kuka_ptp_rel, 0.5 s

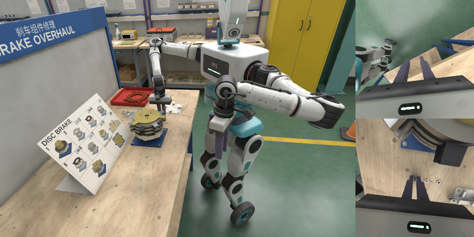R joints 104 51 -125 122 -95 65 19, 367 -223 13, -1 0 -100, 78 -63 -1, 12. L joints 93 75 -76 115 98 -105 -19, 380 361 189, 0 0 -100, 86 50 0, 36. Torso joints 396. Base. Camera 767 798 707, -37 -75 -54, -88 47 -6

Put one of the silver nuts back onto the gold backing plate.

R: PTP_REL {A1 8.86, A2 3.16, A3 6.13, A4 2.78, A5 10.40, A6 9.22, A7 -19.74}
R: GRIP(0.0)
